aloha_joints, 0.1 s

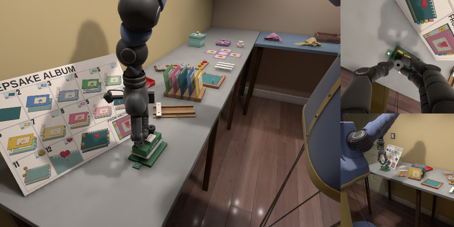R joints 121 0 -129 113 -44 15 -99, 606 120 93, 0 0 -100, 46 -89 0, 16, tips 0 -20 177, 15 19 178, -15 19 178. Torso joints 662. Base. Camera 303 552 509, 36 -77 -54, -90 -43 1
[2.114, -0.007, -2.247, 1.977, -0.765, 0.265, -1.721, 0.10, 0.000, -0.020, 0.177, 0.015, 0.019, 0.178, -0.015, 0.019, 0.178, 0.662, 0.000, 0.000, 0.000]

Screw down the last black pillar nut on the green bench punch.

[2.077, 0.019, -2.199, 1.967, -0.836, 0.260, -1.291, 0.01, 0.000, -0.013, 0.174, 0.015, 0.015, 0.177, -0.015, 0.015, 0.177, 0.660, 0.000, 0.000, 0.000]
